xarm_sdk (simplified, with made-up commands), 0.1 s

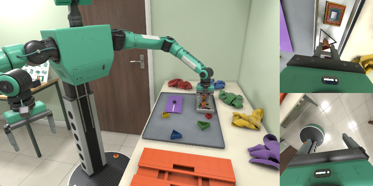R 382 -409 281, 0 0 -100, 0 -100 0, 110. L 547 590 66, 0 0 -100, 89 46 0, 29. Base. Camera 1008 -503 640, -65 65 -39, 73 69 -7
right.set_servo_cartesian([382.0, -409.0, 280.6, -180.0, 0.1, 0.0])
right.set_gripper_position(850)
left.set_servo_cartesian([547.0, 589.8, 66.2, 179.9, 0.4, 117.2])
left.set_gripper_position(227)
base.move(0.0, 0.0, 0.0)

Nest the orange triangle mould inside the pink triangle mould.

right.set_servo_cartesian([381.9, -409.0, 280.7, -180.0, 0.1, 0.0])
left.set_servo_cartesian([547.7, 589.1, 59.5, 179.9, 0.4, 117.1])
left.set_gripper_position(203)
base.move(0.0, -0.1, 0.0)
